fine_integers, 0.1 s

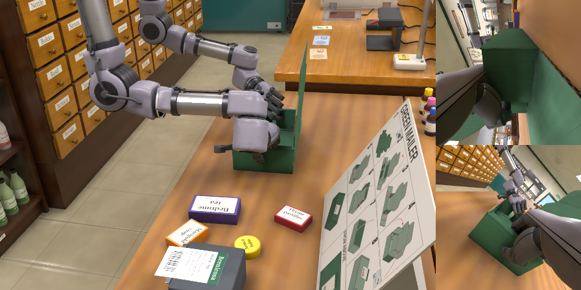R 389 -139 887, 10 34 -93, -5 94 34, 7, tips 14 37 122, 22 59 124, 5 59 123, -12 44 55, -28 40 51. L 432 87 882, 83 -26 -49, 9 94 -34, 0, tips 11 -36 109, 21 -48 109, 5 -45 63, -12 -43 55, -28 -40 51. Base. Camera 525 -1147 1504, -21 84 -49, 98 20 -6
38885,-13924,88654,-485,29870,5241,747,1444,3667,12227,2158,5944,12410,500,5884,12310,-1186,4363,5523,-2774,4018,5147,43229,8722,88209,-1017,21108,-4220,0,1139,-3630,10903,2092,-4781,10873,500,-4541,6262,-1184,-4347,5545,-2773,-4006,5051,0,0,0

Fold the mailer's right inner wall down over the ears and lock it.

38739,-13435,88134,-562,30367,3080,53,1940,6931,10631,2064,4118,11632,500,4154,11342,-1182,4307,5585,-2774,4018,5047,43186,8739,88166,-988,21077,-4254,0,1950,-6194,9173,1992,-2766,9045,500,-4538,6270,-1164,-4354,5541,-2752,-4014,5044,3,9,3
